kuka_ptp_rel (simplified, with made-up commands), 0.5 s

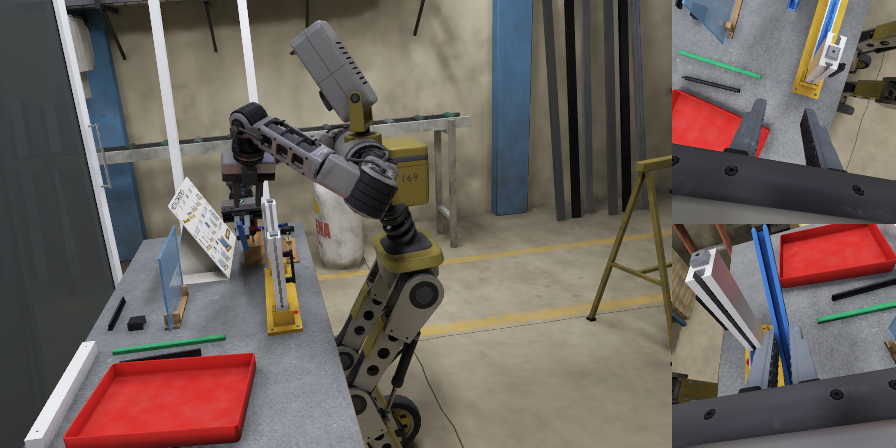R joints 84 40 -96 111 -63 28 -41, 396 50 960, 0 87 -49, 100 0 0, 13. L joints 116 80 -83 112 122 -96 135, 357 290 1116, 14 -42 -90, -99 -10 -11, 36. Torso joints 377. Base. Camera 282 1525 1436, -9 -95 -31, -99 12 -8

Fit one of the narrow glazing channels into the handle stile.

R: PTP_REL {A1 -3.08, A2 -1.56, A3 4.62, A4 8.05, A5 0.32, A6 -13.63, A7 2.67}
R: GRIP(0.4)
L: PTP_REL {A1 -3.67, A2 -2.93, A3 2.33, A4 -1.67, A5 14.90, A6 9.35, A7 -0.08}
